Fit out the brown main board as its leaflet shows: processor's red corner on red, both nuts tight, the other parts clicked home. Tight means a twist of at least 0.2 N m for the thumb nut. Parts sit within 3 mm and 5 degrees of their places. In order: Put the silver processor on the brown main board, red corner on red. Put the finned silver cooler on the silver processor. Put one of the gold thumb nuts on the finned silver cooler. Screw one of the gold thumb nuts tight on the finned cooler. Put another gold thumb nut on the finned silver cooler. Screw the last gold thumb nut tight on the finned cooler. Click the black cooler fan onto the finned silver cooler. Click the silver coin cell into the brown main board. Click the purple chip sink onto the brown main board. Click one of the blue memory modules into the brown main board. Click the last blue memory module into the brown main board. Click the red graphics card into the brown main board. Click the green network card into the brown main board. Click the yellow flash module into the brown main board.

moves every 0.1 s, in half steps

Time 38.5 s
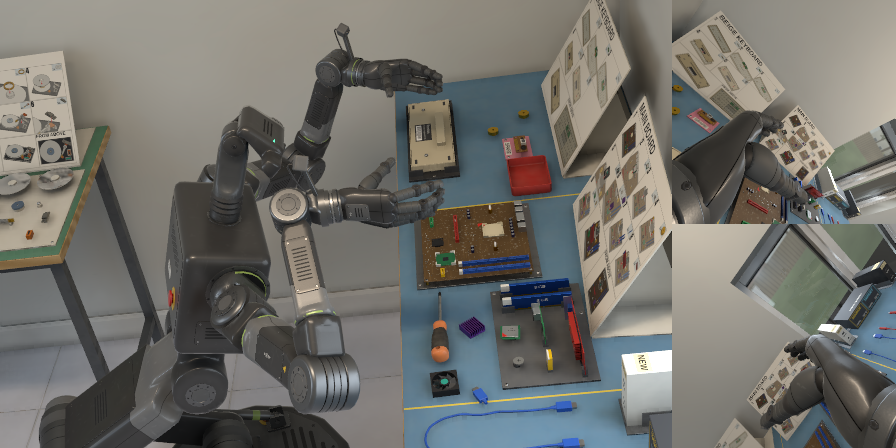C536 R496761636576499565565505424096t515488623i521606624m504606625r487607622l472604602e449804561 L500787760539503408408494461096t515512623i521394624m504394625r487393622l472396602e424856802

R497498499 L497498499
Lm500502500
Li498500500m500519499r500511501l500502501
Li496500500m500544485r500542494l502524507
Li495500500m502554462r502563467l506554496
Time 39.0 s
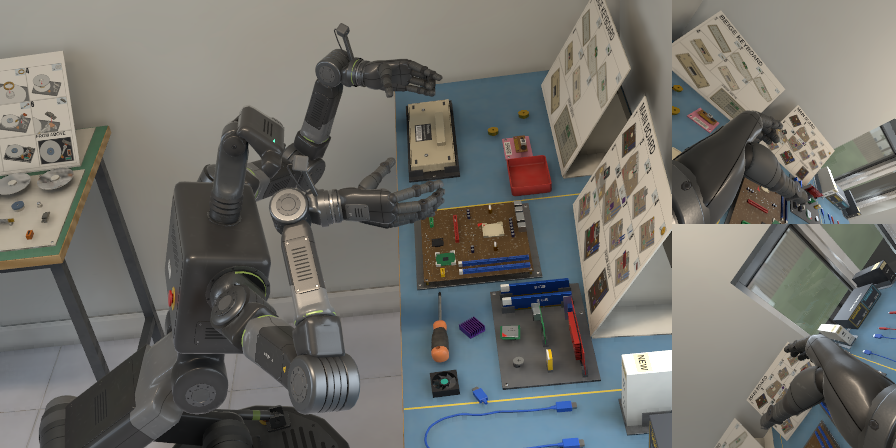C536 R496761636576499565565505424096t515488623i521606624m504606625r487607622l472604602e449804561 L500787760539503408408494461085t515512623i518395624m504429616r487425619l473412608e424856802

Lm502539457r503549448l507560468
Li498500500m502516470l505537455
Ll501510466
Lm500501494l500500486
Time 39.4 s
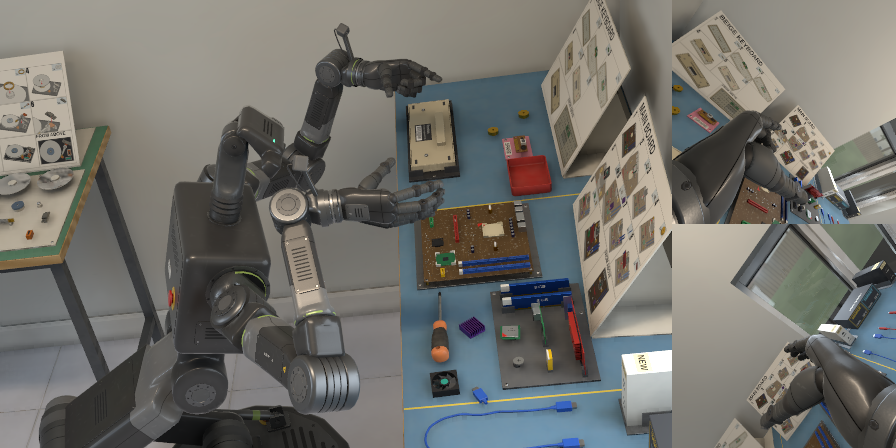C536 R496761636576499565565505424096t515488623i521606624m504606625r487607622l472604602e449804561 L500787760539503408408494461072t515512623i515395624m506456579r490460571l479462566e424856802

Lm500500496r500500498l500498495
R496494500 L497494499m500500497r500499496l500499497
R493484499e504492503 L496484500e496486500
R493474499501500497500e502484504 L493472499501500497500r500500498e490472499
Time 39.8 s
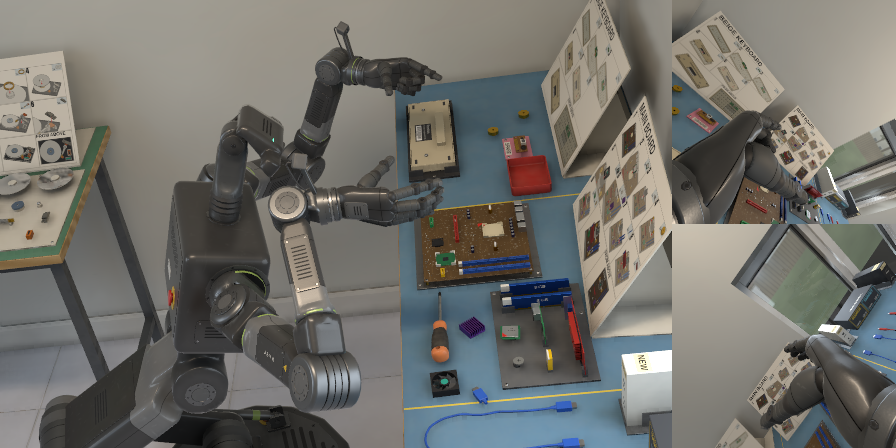C536 R495760636576499565565505424096t515488623i521606624m504606625r487607622l472604602e449804561 L500786760539503408408494461072t515512623i515394624m506456575r490459567l478461560e424855802

R493464499e496474502 L491460500e484462495
R493458499e494466501 L495458498e483454493
R493450499e493458504 L496450497e485446492
R496444500e496456505 L497444499e487442493
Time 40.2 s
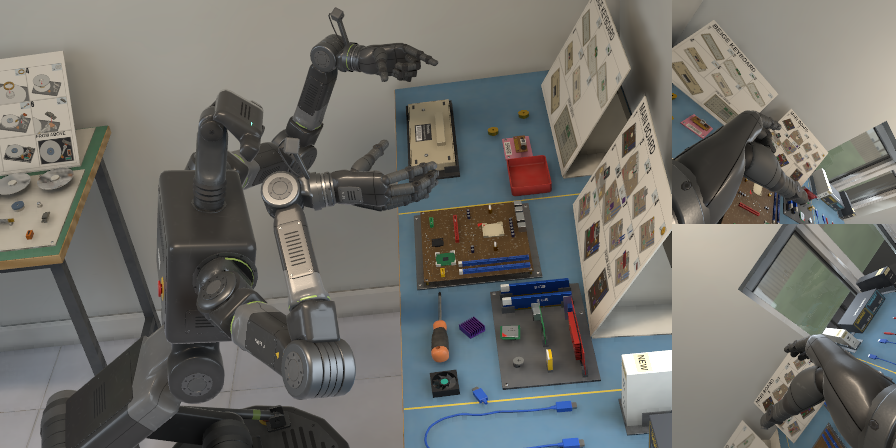C536 R494749635576498565565504425096t515488623i521606624m504606625r487607622l472604602e448797561 L499775760539503408408495461072t515512623i515394624m506456574r490460567l478461560e421845801

R497448499e496456505 L498446501e489444492
R500454500e491460500 L498454501e488450491
R498458501e488460499 L499458498e485454490
R497452499e488458499 L497452499e486450491
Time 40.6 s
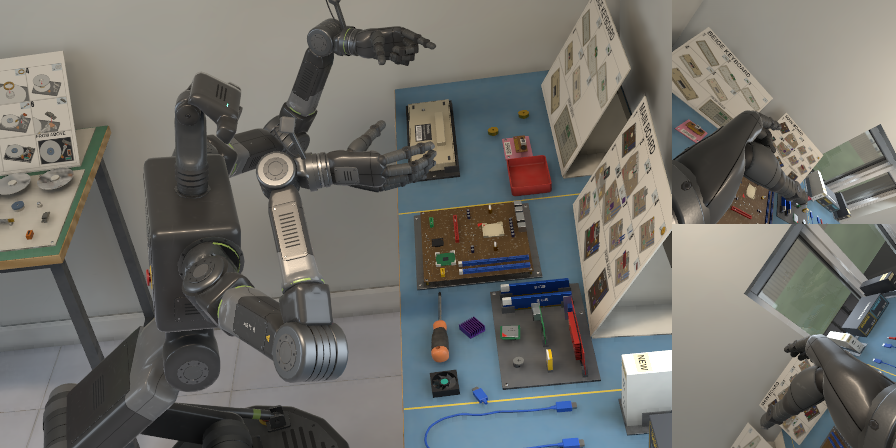C536 R494741635576498565565504425096t515488623i521606624m504606625r487607622l472604602e446788562 L499767760539503408408495461072t515512623i515394624m506456574r490460567l478461560e418834799

R497454499e488458499 L497454499e486450491
R498456501e488460499 L498458501e488452491
R498454501e489458501 L500456500e488452491
R500456500e488458499 L500456500e489452492
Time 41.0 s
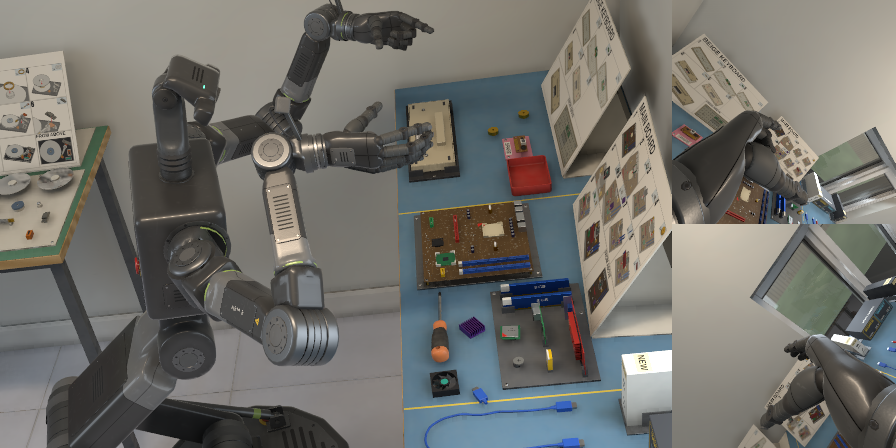C536 R494731636576498566566504425096t515488623i521606624m504606625r487607622l472604602e444779562 L499757760539503408408495461072t515512623i515394624m506456574r490460567l478461560e416823798

R499456498e491460500 L500454500e491452491
R500458500e491462500 L498456501e491454491
R498454501e492458502 L498456501e492452493
R498458501e492460502 L500458500e492454493
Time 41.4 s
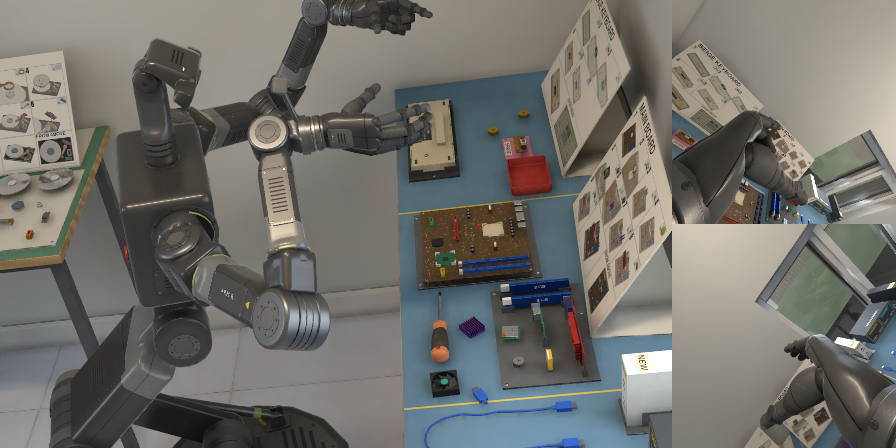C536 R494723636576498565565504425096t515488623i521606624m504606625r487607622l472604602e442770562 L499749760539503408408495461072t515512623i515394624m506456574r490460567l478461560e414813796

R498460501e491462500 L499460498e492456493
R499458498e494462501 L497458499e492454493
R499456498e494460501 L498458501e493454495
R500458500e494460501 L498458501e494454494
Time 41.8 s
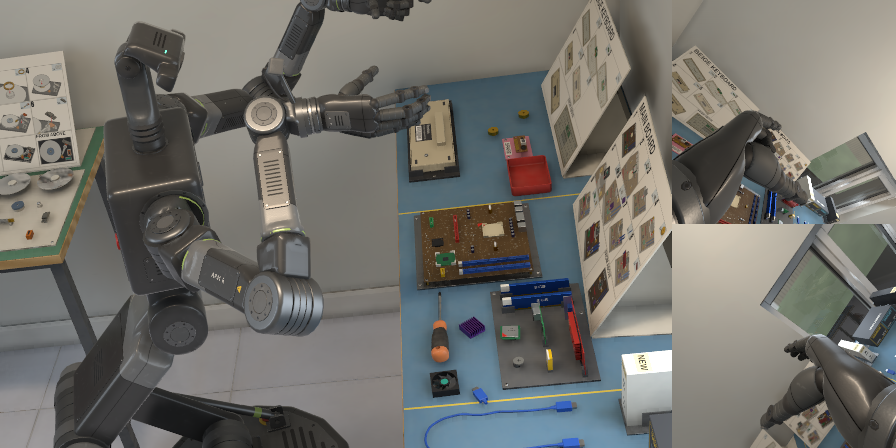C536 R494714635576498565565504424096t515488623i521606624m504606625r487607622l472604602e441762562 L499740760539503408408495461072t515512623i515394624m506456574r490460567l478461560e412803795

R500458500e496460502 L500458500e494454494
R500456500e497460504 L500454500e496452493
R498454501e497458504 L500456500e497452495
R498458501e497460504 L500460500e495456496
